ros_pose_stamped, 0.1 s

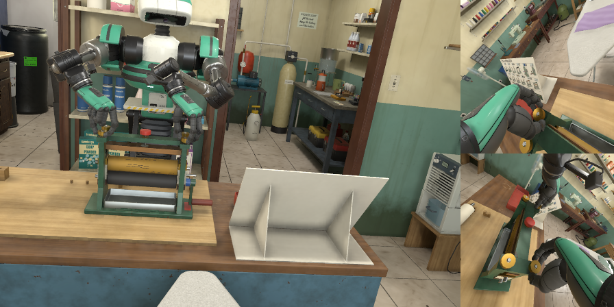R 609 -130 276, 1 -1 -100, 31 95 -1, 23, tips 16 28 124, 24 67 125, 6 65 124, -9 41 57, -22 41 51. L 607 120 278, 1 -1 -100, -59 -81 0, 23, tips 13 -28 124, 24 -66 125, 6 -66 125, -9 -41 58, -22 -41 53. Base. Camera 1789 88 630, -94 14 -31, 11 99 12
right_pose: {position: {x: 0.6088, y: -0.1299, z: 0.2764}, orientation: {x: 0.155, y: 0.988, z: -0.005, w: 0.004}}
right_gripper: {position: 0.0228}
right_thumb: {thumb_x: 0.0156, thumb_y: 0.0279, thumb_z: 0.1241}
right_index: {index_x: 0.0237, index_y: 0.0666, index_z: 0.1249}
right_middle: {middle_x: 0.0059, middle_y: 0.0649, middle_z: 0.1241}
right_ring: {ring_x: -0.0093, ring_y: 0.0410, ring_z: 0.0566}
right_little: {little_x: -0.0221, little_y: 0.0411, little_z: 0.0513}
left_pose: {position: {x: 0.6071, y: 0.1202, z: 0.2780}, orientation: {x: 0.951, y: -0.309, z: 0.005, w: 0.004}}
left_gripper: {position: 0.0231}
left_thumb: {thumb_x: 0.0134, thumb_y: -0.0280, thumb_z: 0.1241}
left_index: {index_x: 0.0241, index_y: -0.0656, index_z: 0.1250}
left_middle: {middle_x: 0.0057, middle_y: -0.0665, middle_z: 0.1246}
left_ring: {ring_x: -0.0091, ring_y: -0.0412, ring_z: 0.0577}
left_little: {little_x: -0.0218, little_y: -0.0407, little_z: 0.0526}
base: {forward: 0.0000, left: 0.0000, turn_left: 0.000}

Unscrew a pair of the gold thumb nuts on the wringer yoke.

right_pose: {position: {x: 0.6084, y: -0.1286, z: 0.2768}, orientation: {x: 0.336, y: 0.942, z: -0.004, w: 0.004}}
right_gripper: {position: 0.0280}
right_thumb: {thumb_x: 0.0155, thumb_y: 0.0243, thumb_z: 0.1241}
right_index: {index_x: 0.0236, index_y: 0.0695, index_z: 0.1248}
right_middle: {middle_x: 0.0059, middle_y: 0.0684, middle_z: 0.1241}
right_ring: {ring_x: -0.0093, ring_y: 0.0409, ring_z: 0.0565}
right_little: {little_x: -0.0212, little_y: 0.0412, little_z: 0.0518}
left_pose: {position: {x: 0.6065, y: 0.1207, z: 0.2780}, orientation: {x: 0.875, y: -0.484, z: 0.003, w: 0.000}}
left_gripper: {position: 0.0280}
left_thumb: {thumb_x: 0.0145, thumb_y: -0.0246, thumb_z: 0.1240}
left_index: {index_x: 0.0241, index_y: -0.0687, index_z: 0.1250}
left_middle: {middle_x: 0.0057, middle_y: -0.0697, middle_z: 0.1247}
left_ring: {ring_x: -0.0094, ring_y: -0.0416, ring_z: 0.0575}
left_little: {little_x: -0.0211, little_y: -0.0411, little_z: 0.0519}
